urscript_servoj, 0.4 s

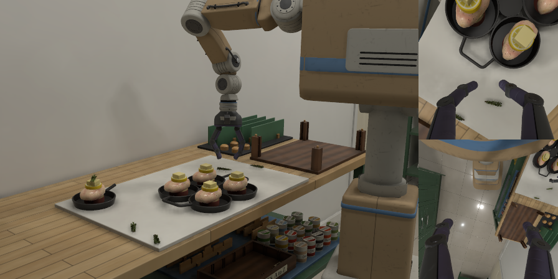R joints 159 -16 -116 79 -47 73 108, 283 30 536, 0 0 -100, 0 100 0, 126, tips 0 -74 146, 0 74 147. L joints -24 92 -25 109 -50 -8 38, 129 512 92, -14 -6 -99, -39 92 0, 39, tips 0 28 146, 0 -27 147. Torso joints 703. Base. Camera -1359 -125 544, 88 42 -24, 43 -90 0
servoj([2.7669, -0.2738, -2.0251, 1.3729, -0.8246, 1.2665, 1.8913]) # right
rq_move(0) # right
set_thumb([0.000, -0.074, 0.146]) # right
set_index([0.000, 0.074, 0.147]) # right
servoj([-0.4200, 1.6002, -0.4291, 1.9073, -0.8643, -0.1383, 0.6591]) # left
rq_move(177) # left
set_thumb([0.000, 0.028, 0.146]) # left
set_index([0.000, -0.027, 0.147]) # left
set_torso([0.703])
set_base([0.000, 0.000, 0.0000])

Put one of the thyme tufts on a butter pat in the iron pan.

servoj([2.7651, -0.2726, -2.0257, 1.3745, -0.8245, 1.2646, 1.8909]) # right
servoj([-0.0236, 1.1931, -0.3520, 1.7054, -1.2743, -0.3686, 1.1280]) # left
set_index([0.000, -0.028, 0.147]) # left
set_base([0.000, 0.000, -0.0004])
